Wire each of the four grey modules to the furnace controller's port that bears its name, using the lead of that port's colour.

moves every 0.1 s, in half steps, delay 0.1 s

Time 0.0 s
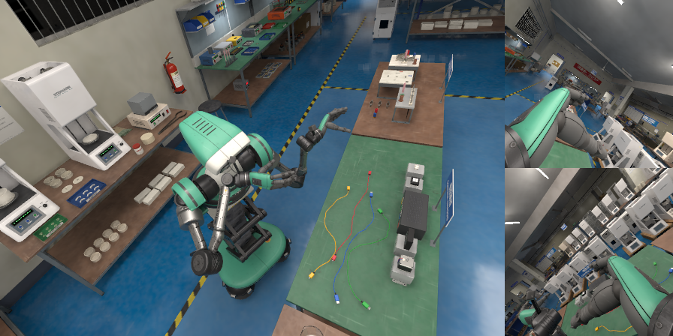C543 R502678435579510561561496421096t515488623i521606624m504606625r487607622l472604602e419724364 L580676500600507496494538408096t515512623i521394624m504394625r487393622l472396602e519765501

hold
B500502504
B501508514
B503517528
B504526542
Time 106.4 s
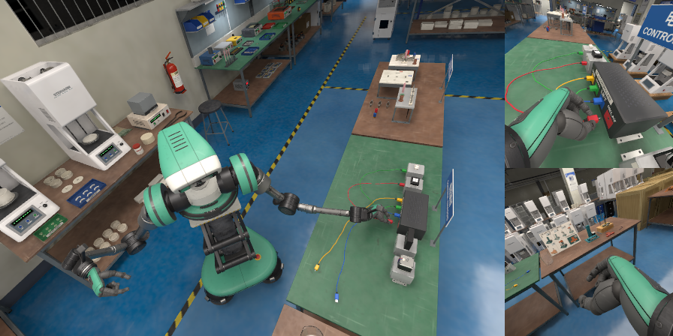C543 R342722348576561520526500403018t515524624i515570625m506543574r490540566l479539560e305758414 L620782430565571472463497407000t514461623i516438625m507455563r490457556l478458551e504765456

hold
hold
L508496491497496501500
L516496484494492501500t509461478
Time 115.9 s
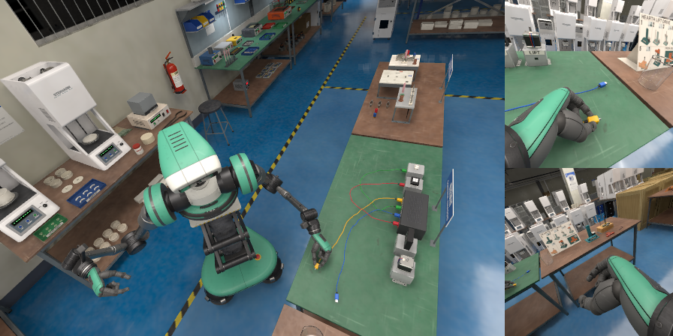C543 R342722348576561520526500403018t515524624i515570625m506543574r490540566l479539560e305758415 L529785384464572441414500552000t515464624i516441625m506456565r490459557l479459552e483768498

L555450530496454502500
L575460538496448502500r500498499
L588474545494444501500
L593486545494444501500e485520461
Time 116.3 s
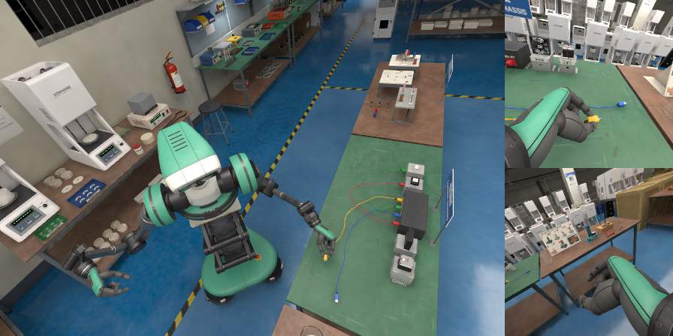C543 R342722348576561520526499403018t515524624i515570625m506543574r490540566l479539560e305758415 L541775390485569430402499521001t515464624i516441625m506455563r490458556l478458552e477772494

L595496542497444501500e493518452
L595504537500444500500e500518440
L598510534500444500500e505516431
L598514530500444500500e516512426
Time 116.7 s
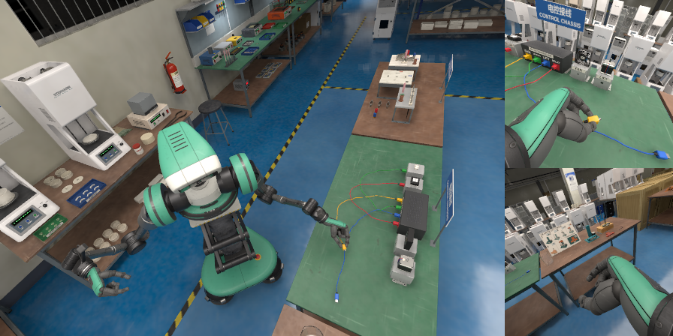C543 R342722348576561520526499403018t515524624i515570625m506543574r490540566l479539560e305758415 L562773399514567427402498479001t515464624i516441625m506455563r490457556l478458551e475776484

L599516525502444501500e525504420
L599518521502442501500e535496415
L598520515503442502500
L594522507505444503500
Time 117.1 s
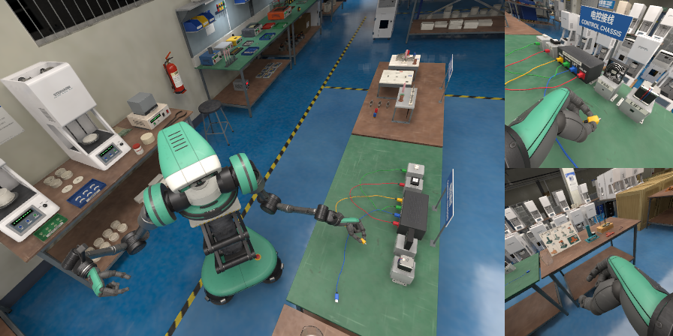C543 R342722348576561520526499403018t515524624i515570625m506543574r490540566l479539560e305758415 L584777406542568439419497441001t515464624i516441625m506455563r490457556l478458551e480777467

L580518499505448503500
L566514491505452503500
L549510487503460502500
L535506487502468501500
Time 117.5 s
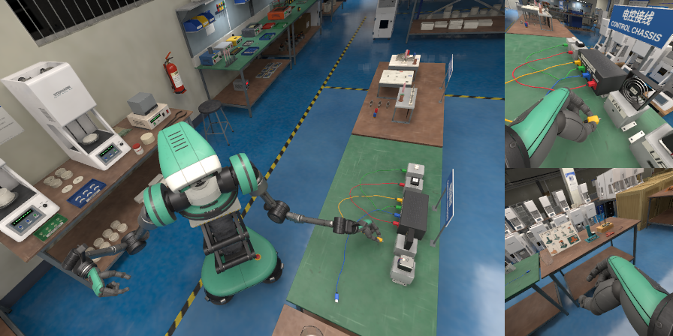C543 R342722348576561520526500403018t515524624i515570625m506543574r490540566l479539560e305758415 L602781407559570461447497415001t515464624i516441625m506455563r490457556l478458551e491771448

L520504492501478503500
L511500495502488501500
L505500496
L504500498
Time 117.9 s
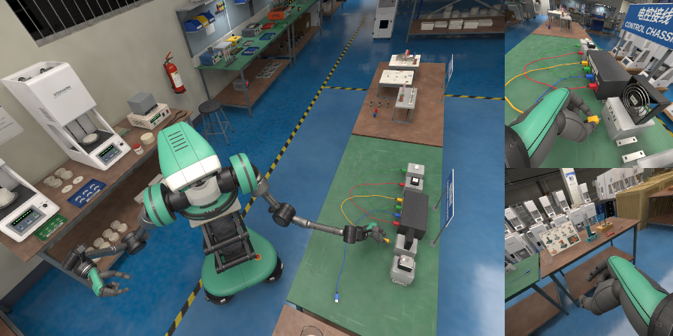C543 R342722348576561520526500403018t515524624i515570625m506543574r490540566l479539560e305758415 L608782406564572472463497407001t515464624i516441625m506455563r490457556l478458551e497765440

hold
hold
hold
L507500493
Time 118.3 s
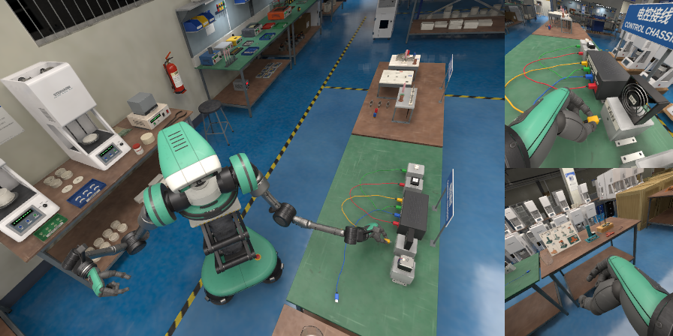C543 R342722348576561520526500403018t515524624i515570625m506543574r490540566l479539560e305758415 L608782405564572472463497407001t515464624i516441625m506455563r490457556l478458551e497764440

L516500487
L517498490
L512498493
L509498494497500501500
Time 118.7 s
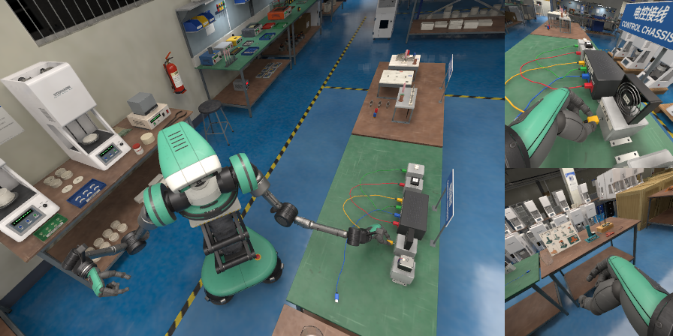C543 R342722348576561520526500403018t515524624i515570625m506543574r490540566l479539560e305758415 L611782403564572473463497407001t515464624i516441625m506455563r490457556l478458551e499762438

L509498494
L508500496
L508500496t508461478l500500499
L506502494
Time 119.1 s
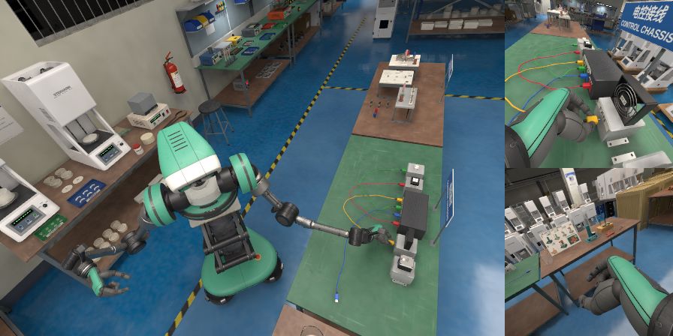C543 R342722348576561520526499403018t515524624i515570625m506543574r490540566l479539560e305758415 L612782403564572472463496407000t513463623i516440626m506455563r490457556l478458551e501761437

hold
hold
L508502488t510463479i511545471
L511502483500500500500
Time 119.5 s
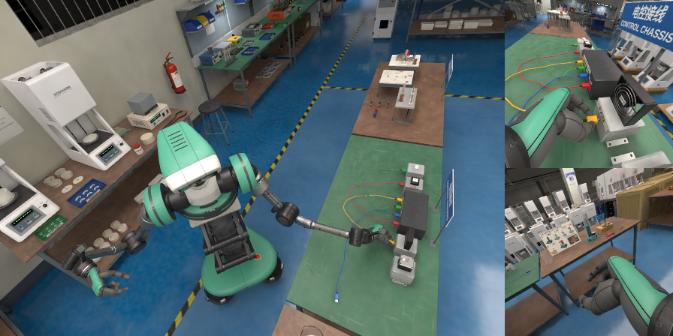C543 R342722348576561520526499403018t515524624i515570625m506543574r490540566l479539560e305758415 L613782402564572472464496407000t513462623i515440626m506455563r490457556l478458551e501760437

L513502485
L512504486
L512504486t509465481i511547470
L514504486t507464478i510546472
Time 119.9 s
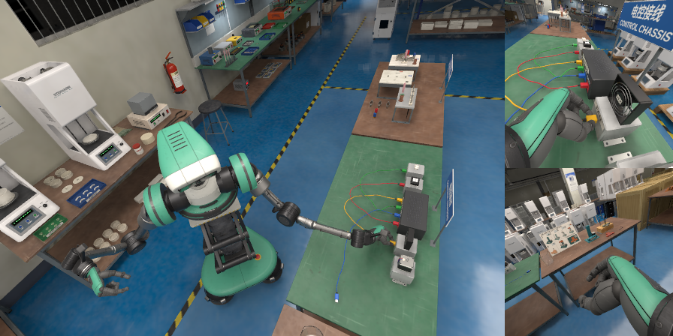C543 R341722349577561520526499403018t515524624i515570625m506543574r490540566l479539560e305758415 L614782401564572473464497407000t513460622i515438626m506455563r490457556l478458551e502758435

hold
hold
hold
hold
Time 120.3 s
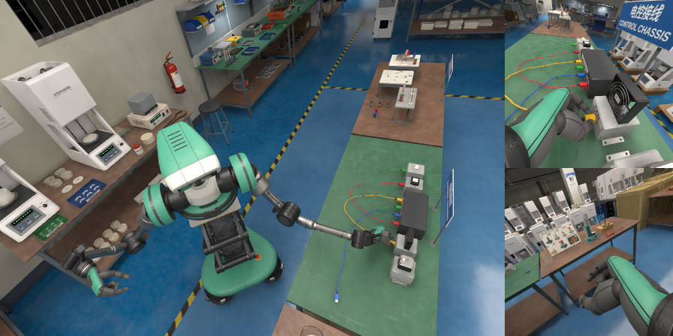C543 R341722349577561520526499403018t515524624i515570625m506543574r490540566l479539560e305758415 L614782400564572473465496406000t511458621i515435626m506455563r490457556l478458551e503757435

L505504496
L500502500499504497500
L499502502
L496500502
hold
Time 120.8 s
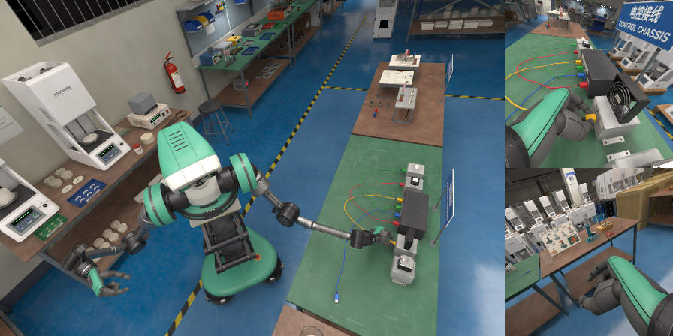C543 R342722348576561520526500403018t515524624i515570625m506543574r490540566l479539560e305758415 L613782401565571472464497407000t513458621i515435626m506455563r490457556l478458551e502759436

hold
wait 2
Lt505474487i507539482
L500500500t501491496i502514496
Lt500501500i500499500
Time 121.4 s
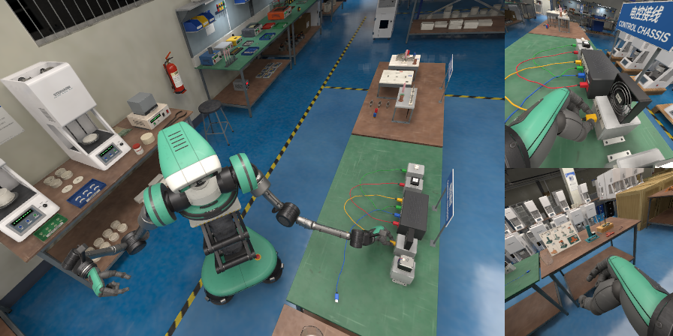C543 R342722348576561520526500403018t515524624i515570625m506543574r490540566l479539560e305758415 L613782401565571472463497407000t513459622i515436626m506455563r490457556l478458551e502759436

L496496499i500498500
L484484502t500501500i500498500
L472472503500502500500t500501500i500499500
L452462497499510497500t500508500i500497499m500500502r500501501l500501501
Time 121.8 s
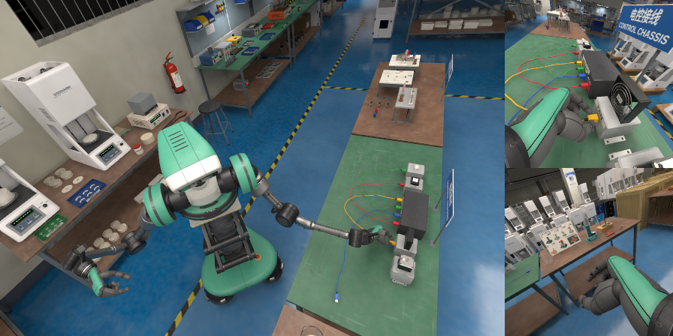C543 R342722348576561520526500403018t515524624i515570625m506543574r490540566l479539560e305758415 L611780401564571472463497407002t513461622i515432627m506455563r490457556l478458551e501760436

L436460488499520497500t501513502i500495499m500501506r500500503l501503503e459542528
L420464475498530496500t502512502i500498499m500500506r500501505l500501504e448546538
L409468463497540493500t502508502m500500506r500503505l501501503e444546544
L405474455496548492500t501504501m500500505r500502505l501500505e457540568
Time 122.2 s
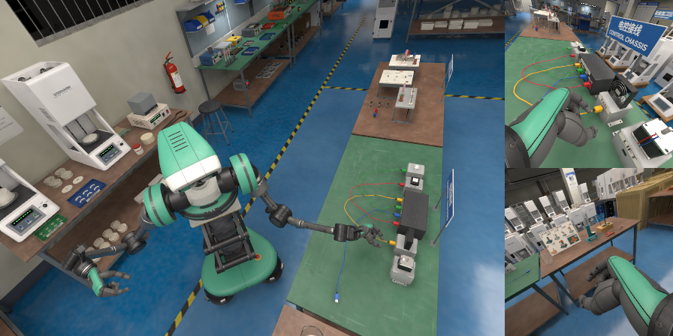C543 R342722348576561520526500403018t515524624i515570625m506543574r490540566l479539560e305758414 L596772397560569460447497415016t514473623i515429626m506456569r490458560l478460554e492769441

L404484450496556495500m500501504r500501504e468532577
L404492445498558496500t500501500m500500502r500500502l500500503e469524568
L405498444498560496500m500500502r500500502l500500502e471518558
L408504440498560499500m500500501e480512552
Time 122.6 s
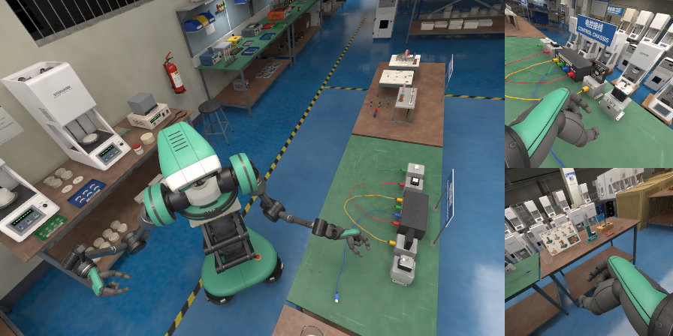C543 R342722348576561520526499403018t515524624i515570625m506543574r490540566l479539560e305758414 L575769385543566438418498442018t515476624i515429625m506456573r490460564l478461558e483776455

L411508438500560500500e492506545
L417516437503560499500e505500539
L423524439504558501500e517494536
L437530446507556500500
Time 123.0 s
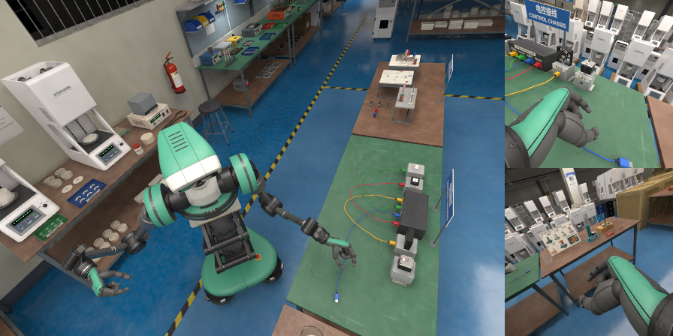C543 R342722348576561520526500403018t515524624i515570625m506543574r490540566l479539560e305758414 L555771371513566426402499482018t515476624i515429625m506457574r490460566l478461559e481777465

L454532454507552500500
L471534468507542500500
L484532477506534499500
L493524486503522499500
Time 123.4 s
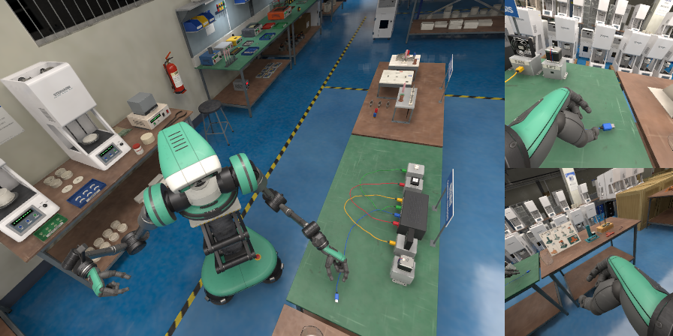C543 R342722348576561520526500403018t515524624i515570625m506543574r490540566l479539560e305758414 L545778363488570430401500516018t515476624i515429625m506457574r490460566l478461559e487775470

L499514494503512499500
L501506498
hold
L500500500
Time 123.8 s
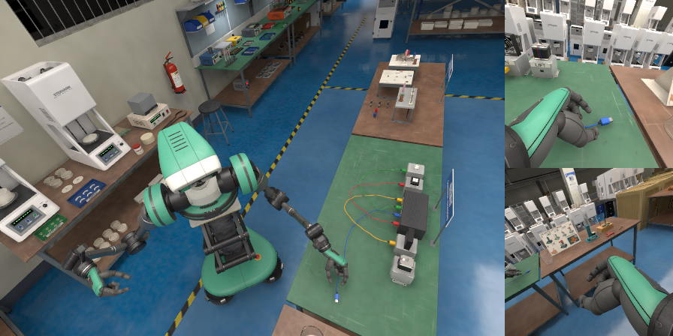C543 R342722348576561520526500403018t515524624i515570625m506543574r490540566l479539560e305758414 L544781361483572432403500524018t515476624i515429625m506457574r490460566l478461559e490773472

hold
L501500498
L498502489
L496506478
L496512471
L496516471
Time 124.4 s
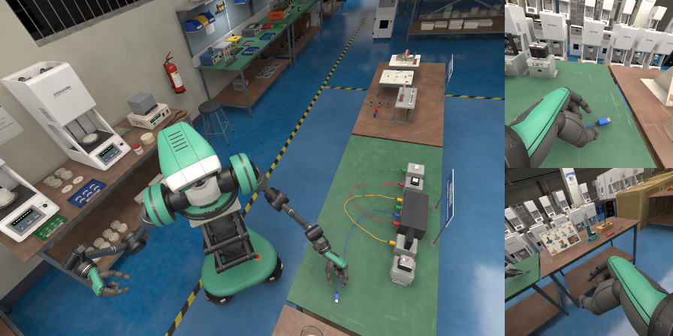C543 R342722348576561520526499403018t515524624i515570625m506543574r490540566l479539560e305758414 L544782359483572432403500524018t515476624i515429625m506457574r490460566l478461559e490774470

L496518473
L496520478
L496518485
L497516493t500498500i499503500
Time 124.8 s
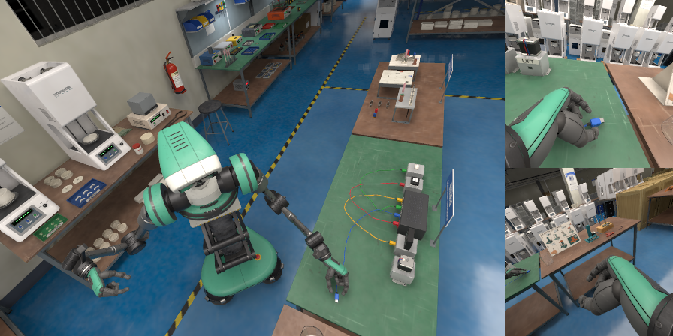C543 R342722348576561520526500403018t515524624i515570625m506543574r490540566l479539560e305758414 L543786353483572432403500524018t515476624i515429625m506457574r490460566l478461559e489774465

L499510497t500496500i499505500
Li500505500
L500502500i501504499
Lt501487497i502514496m500500498r500500498l500500498
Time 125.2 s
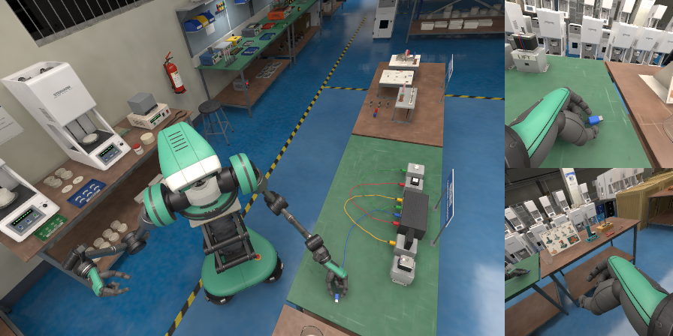C543 R342722348576561520526500403018t515524624i515570625m506543574r490540566l479539560e305758414 L543788352483572432403500524013t515473624i515433626m506457574r490460566l478461559e489774464

Lt500497500i500504500m500500501r500500501l501500500
Lt500499501m500500501r500500501
Lt501493498i501506498m499500500r500500501
Lt503473489i505526488m500500497r500500497l500500498
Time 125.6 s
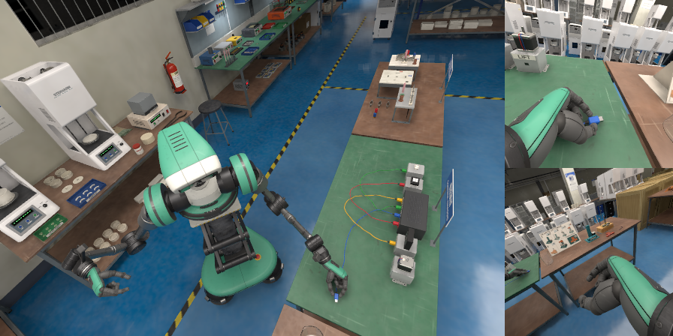C543 R342722348576561520526500403018t515524624i515570625m506543574r490540566l479539560e305758414 L543788352483572432403500524006t515468624i516439625m506457574r490460566l479461559e488774464

Lt505460478i508538477
Lt505461478m500500497r500500497l501500497
Lm500500497r500500497l501499497
Lt506462479m500500497
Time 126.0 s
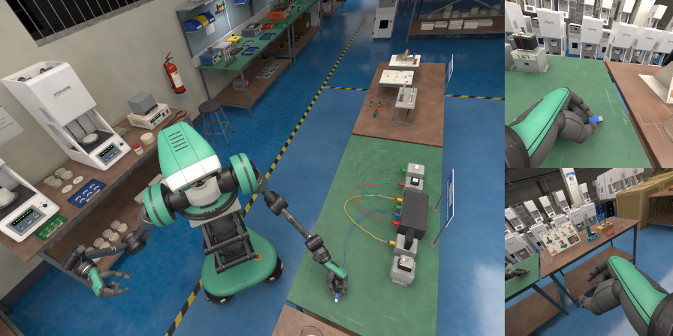C543 R342722348576561520526500403018t515524624i515570625m506543574r490540566l479539560e305758414 L543788352483572432403500524001t515464623i516441624m506456571r490460563l479461557e488774464

Li508537477m500500497r500500497l500500498
Lm500500497r500500497l500500498
L500496500500498500500
L501484503497490501500m500500497r500499498l500499498
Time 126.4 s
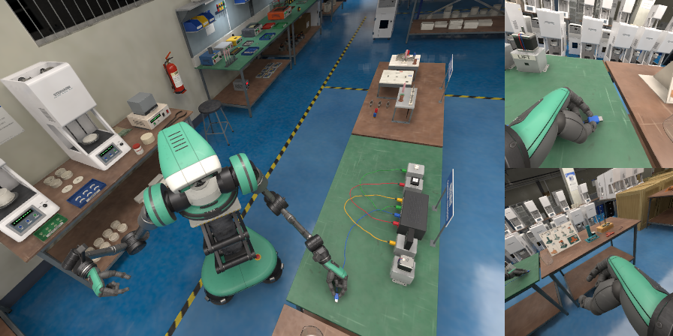C543 R342722348576561520526500403018t515524624i515570625m506543574r490540566l479539560e305758414 L543788352483572432403500524001t515464623i516441624m506456567r490460559l479460554e488774464

L501468506494480501500
L510454517494470501500
L523446530494460501500m500499498r500499499l500499499
L543454551494450501500e475508488
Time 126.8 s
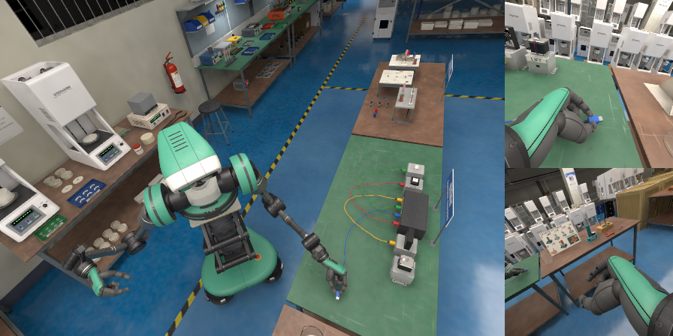C543 R342722348576561520526500403018t515524624i515570625m506543574r490540566l479539560e305758414 L544782353492570429401500511001t515464623i516441624m507456565r490459558l479459552e484776462

L561466567492444502500e495502504
L572484572493442500500r499499499e499500502
L580496571496442499500e494500484
L583508563497442501500e505496474
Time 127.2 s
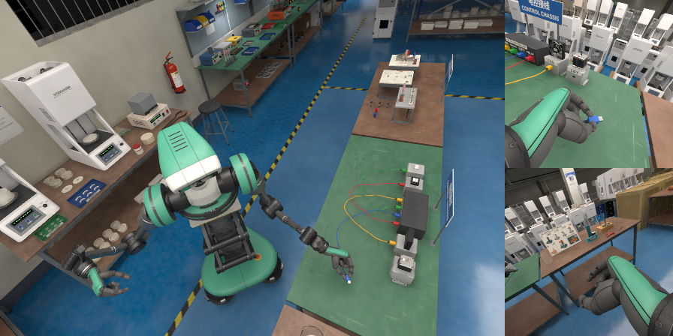C543 R342722348576561520526499403018t515524624i515570625m506543574r490540566l479539560e305758414 L557775366520566427404498472001t515464623i516441624m507455563r490458557l478458551e481777461

L585516557499442502500e516490465
L590520546502442501500e524484446
L589524533502442504500e531476429
L580522517504444505500e537466419
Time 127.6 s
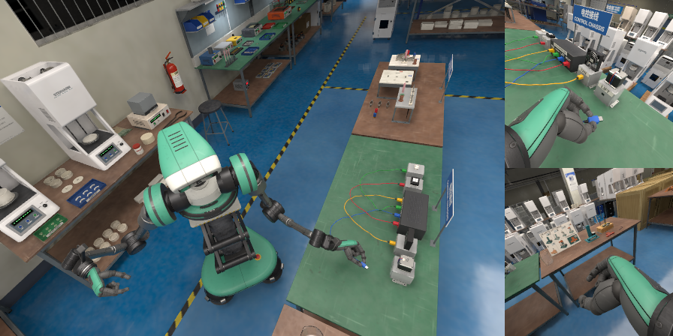C543 R342722348576561520526499403018t515524624i515570625m506543574r490540566l479539560e305758415 L576777379548565441424497435001t515464623i516441624m507455563r490458556l478458551e483775453

L565518503504448505500e539454417
L548512493502458504500
L536508490502468504500
L522504493502478504500
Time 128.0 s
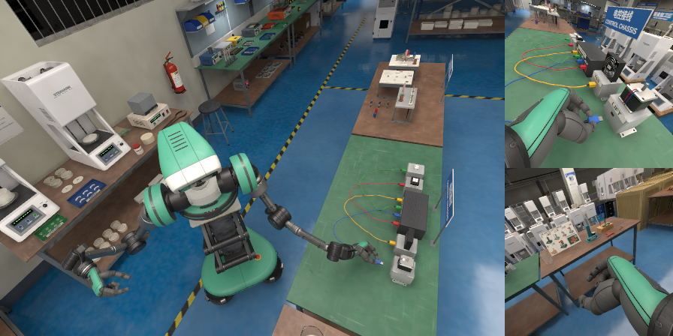C543 R342722348576561520526499403018t515524624i515570625m506543574r490540566l479539560e305758415 L591782381564568463453496412001t515464623i516441624m507455563r490458556l478458551e491767437

L511500495502488501500
L505500496
L504500498500498500500
hold
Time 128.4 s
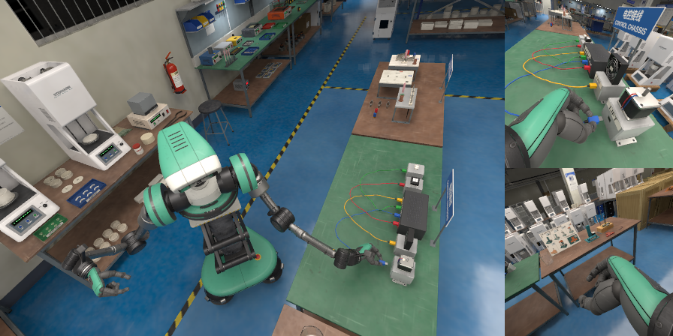C543 R342722348576561520526500403018t515524624i515570625m506543574r490540566l479539560e305758415 L594782380566569471463496407001t515464623i516441624m507455563r490458556l478458551e494761431

hold
hold
L508498496499502502500
L514496490
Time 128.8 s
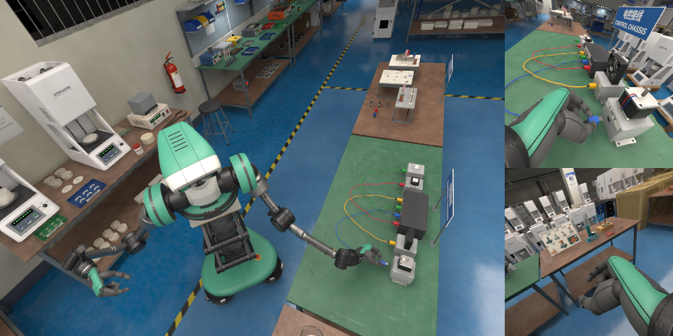C543 R342722348576561520526500403018t515524624i515570625m506543574r490540566l479539560e305758415 L595782380566569471464496407001t515464623i516441624m507455563r490458556l478458551e495761430

L514496490
L512498493
L511498495
L508500496
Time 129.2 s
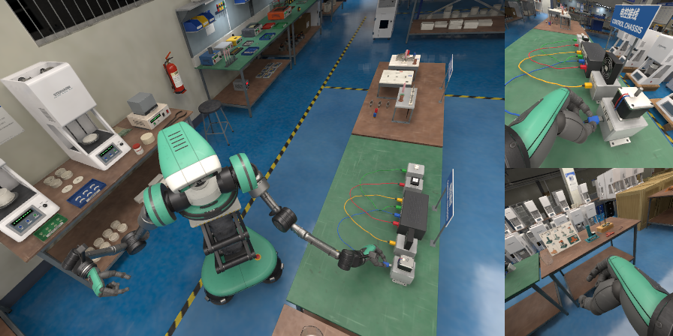C543 R342722348576561520526500403018t515524624i515570625m506543574r490540566l479539560e305758415 L598782378566569471463496407001t515464623i516441624m507455563r490458556l478458551e497758428

L506500494
L506498494
L505500496
hold
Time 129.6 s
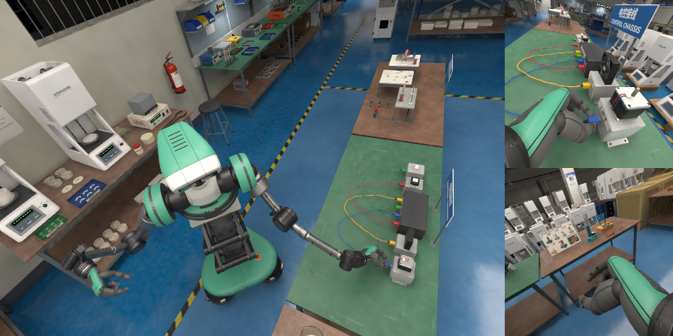C543 R342722348576561520526499403018t515524624i515570625m506543574r490540566l479539560e305758415 L599782378566570471463496407001t515464623i516441624m507455563r490458556l478458551e498757427

L504500498
hold
hold
L506502494
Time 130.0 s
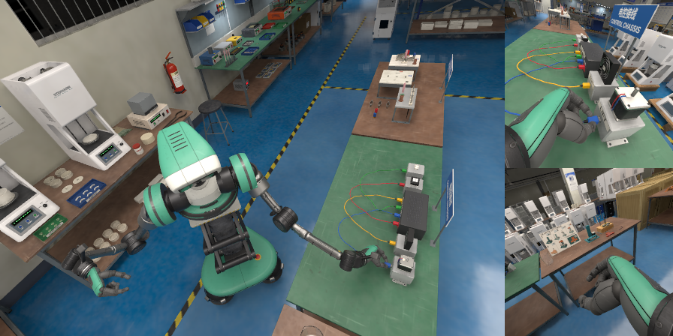C543 R342722348576561520526499403018t515524624i515570625m506543574r490540566l479539560e305758415 L599782377566570471463496407001t514464623i516441624m507455563r490458556l478458551e498756427

L508502491
L511502491
L514502490498502499500t509463479r500499499
L514502490
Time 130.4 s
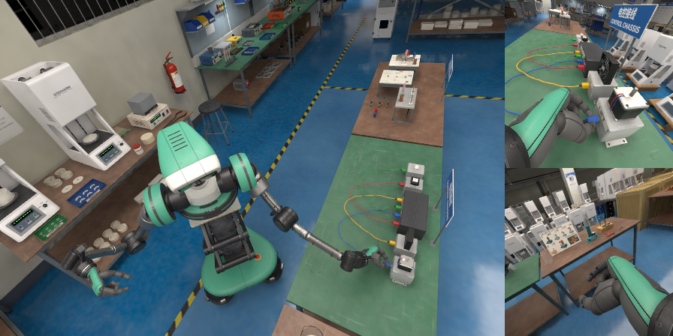C543 R342722349576561520526499403018t515524624i515570625m506543574r490540566l479539560e305758415 L600782377566570471464496407000t513463622i516440624m507455563r490458556l478458551e499755426

L512504489
hold
hold
hold
L510504492t509465481i509539477
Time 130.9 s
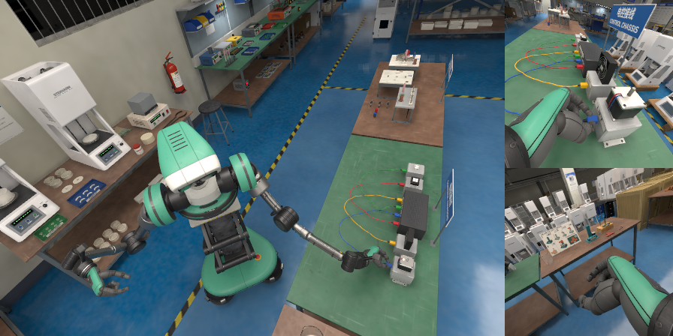C543 R342722349576561520526499403018t515524624i515570625m506543574r490540566l479539560e305758415 L600782376566569471463496407000t514462622i516439624m507455563r490457556l478458551e499754426

L512504489497500498500
L513504487
L513504487t507464480
hold
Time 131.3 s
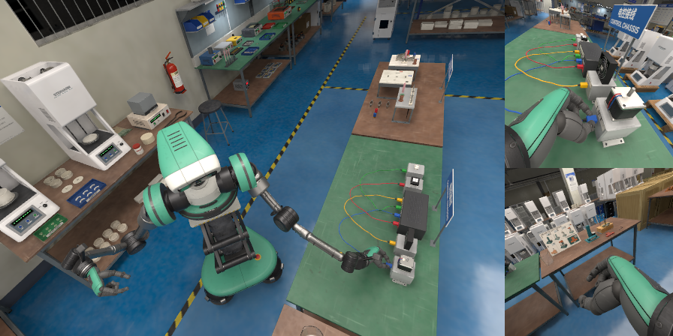C543 R341722349577561520526499403018t515524624i515570625m506543574r490540566l479539560e305758415 L600782376567569471464495407000t513461622i515438624m507455563r490457556l478458551e499754425

hold
hold
hold
L508504496
L501504498498504499500
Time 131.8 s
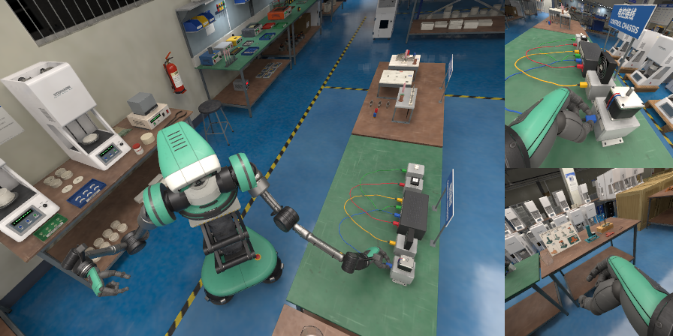C543 R341722349577561520526499403018t515524624i515570625m506543574r490540566l479539560e305758415 L601782376567569471464495407000t511460621i515437625m507455563r490457556l478458551e500753425

L499504502
L496502502
hold
hold
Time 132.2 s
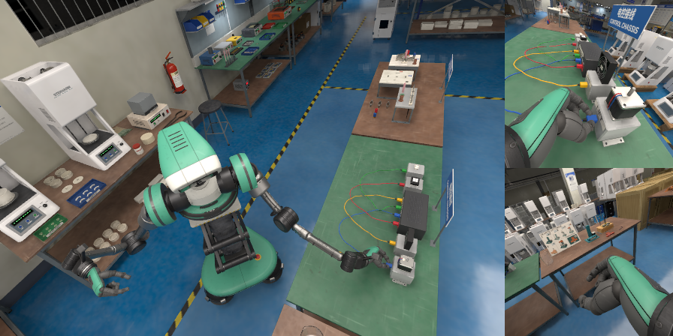C543 R342722348576561520526500403018t515524624i515570625m506543574r490540566l479539560e305758415 L600782376567568470463495407000t513461622i515438625m507455563r490457556l478458551e498756426

hold
Lt503481492i504522492
L500500500t499500500i500501500
Lt500501500i500499500
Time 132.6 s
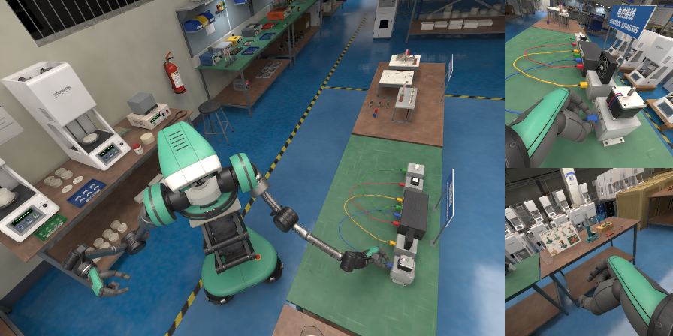C543 R342722348576561520526499403018t515524624i515570625m506543574r490540566l479539560e305758415 L600782376567568469463495407000t513461622i516438625m507455563r490457556l478458551e498756427

L497496501i499498500
L487482506t500501499i500499499
L474464514t500502500i500498500
L459446521503504499500t501513501i500491500m500501504r500502504l500500502
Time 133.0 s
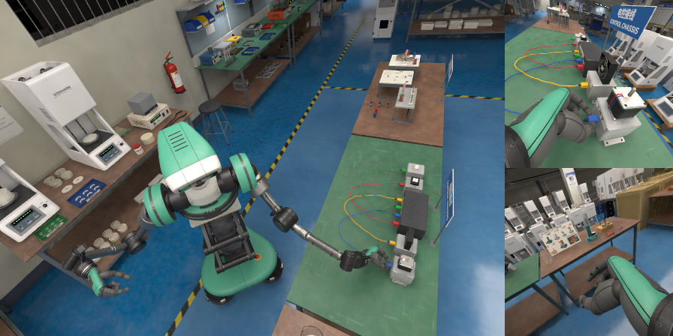C543 R342722348576561520526500403018t515524624i515570625m506543574r490540566l479539560e305758415 L599781377566568469463495407003t513463622i515435625m507455563r490457556l478458551e497757427

L449434526503508499500t501519502i499485501m500502507r500501504l500501503
L440430532502512497500t502519502i500486501m500502507r500502507l501503504
L432428536502514497500t501512501i500493500m500500506l501502505
L427428540504514498500i500499499m500499504r500500503l500500503
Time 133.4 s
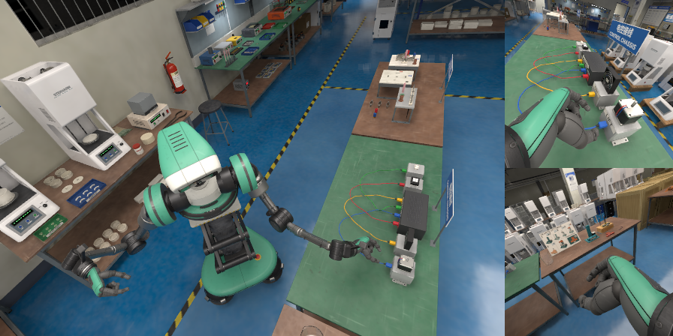C543 R342722348576561520526500403018t515524624i515570625m506543574r490540566l479539560e305758415 L588767382565568466457496410026t514481624i515421626m507457569r490459560l478460554e491765433

L426432539504514498500i500501500m500499503r500500502l500500503e477528538
L433440535502514497500r500500502
L447450529502514497500
L461462522r500500501l501500501
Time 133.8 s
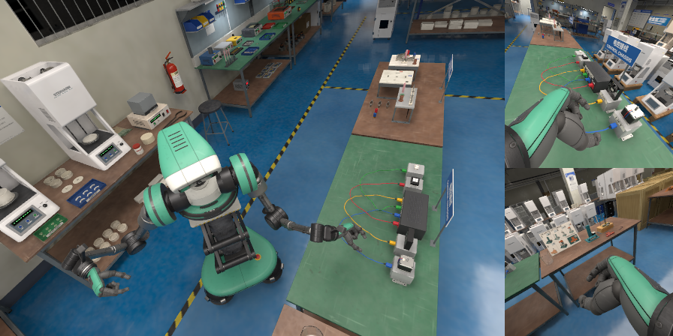C543 R342722348576561520526500403018t515524624i515570625m506543574r490540566l479539560e305758415 L573753390563567461448499415033t515486624i515420626m507456574r490459565l478461558e486771441

L474474514503504499500
L488486507
hold
hold
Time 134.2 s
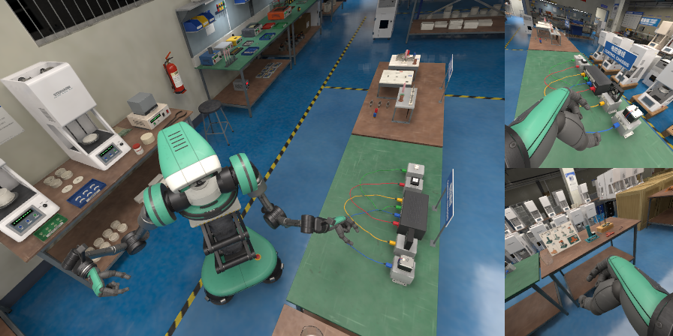C543 R342722348576561520526500403018t515524624i515570625m506543574r490540566l479539560e305758415 L567747393561567459444500417033t515486624i515420626m507456574r490459566l479461559e484772443

L500500500
hold
hold
hold
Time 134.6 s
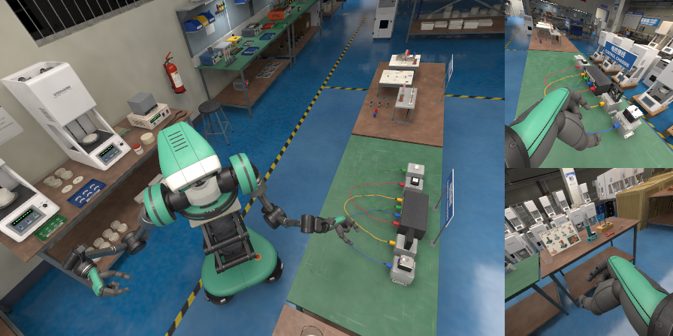C543 R342722348576561520526500403018t515524624i515570625m506543574r490540566l479539560e305758415 L567747393561567459444500417033t515486624i515420626m507456574r490459566l479461559e484772443

hold
hold
hold
hold
